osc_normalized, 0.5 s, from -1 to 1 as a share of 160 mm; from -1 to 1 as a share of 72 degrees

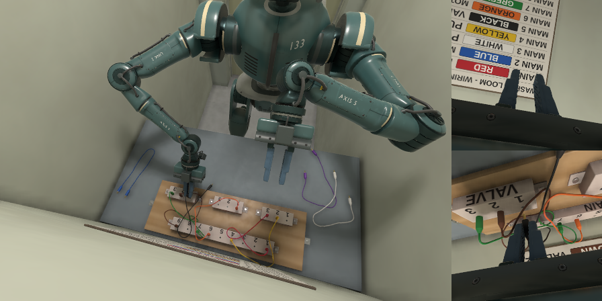R 515 -226 80, 67 -1 -74, 1 100 0, 8. L 511 58 450, 82 0 -57, 0 100 1, 22. Base. Camera 676 18 906, -41 -16 -90, -24 97 -6

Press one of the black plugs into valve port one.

[-0.006, 0.000, -0.045, 0.000, 0.007, 0.000, 1.00, 0.000, 0.000, 0.000, 0.000, 0.000, 0.000, 0.59, 0.000, 0.000, 0.000]
